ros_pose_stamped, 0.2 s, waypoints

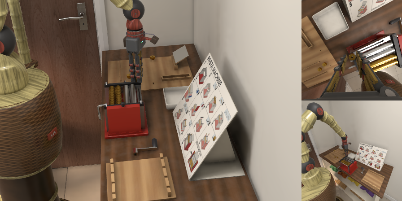R 444 304 159, 0 0 -100, 9 -100 0, 32. Base. Camera 1177 -1131 1026, -37 77 -52, 91 40 -5
pose: {position: {x: 0.4438, y: 0.3037, z: 0.1590}, orientation: {x: 0.999, y: 0.046, z: 0.000, w: 0.000}}
gripper: {position: 0.0322}
base: {forward: 0.0000, left: 0.0000, turn_left: 0.000}

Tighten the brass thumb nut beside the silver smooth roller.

pose: {position: {x: 0.4438, y: 0.3036, z: 0.1588}, orientation: {x: 0.999, y: 0.045, z: -0.001, w: 0.000}}
gripper: {position: 0.0122}
base: {forward: 0.0001, left: 0.0008, turn_left: 0.000}
